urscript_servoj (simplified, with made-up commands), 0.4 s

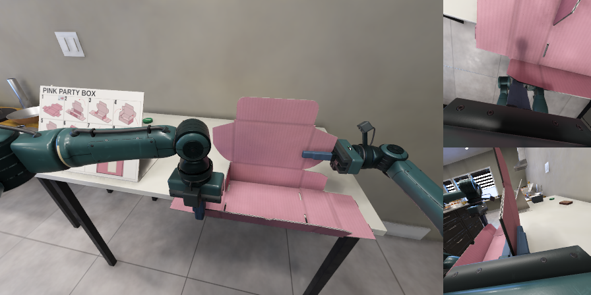R joints 41 47 -26 71 138 -78 -80, 543 -251 916, 19 98 -5, 98 -19 0, 2. L joints 92 25 -90 108 92 -90 72, 397 49 840, 0 0 -100, -18 -98 0, 0. Torso joints 264. Base. Camera 118 -1 1213, 84 -1 -54, -1 -100 0
right: servoj([0.7218, 0.8287, -0.4618, 1.2323, 2.4158, -1.3541, -1.3940])
right: rq_move(249)
left: servoj([1.6035, 0.4397, -1.5794, 1.8794, 1.6044, -1.5722, 1.2536])
left: rq_move(255)
set_torso([0.264])
set_base([0.000, 0.000, 0.0000])

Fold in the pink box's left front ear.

right: servoj([0.7284, 0.8304, -0.4746, 1.2254, 2.3992, -1.3590, -1.3871])
right: rq_move(255)
left: servoj([1.5888, 0.3240, -1.6108, 1.5867, 1.5925, -1.5430, 1.0756])
left: rq_move(254)
set_torso([0.263])
set_base([0.000, 0.000, -0.0002])
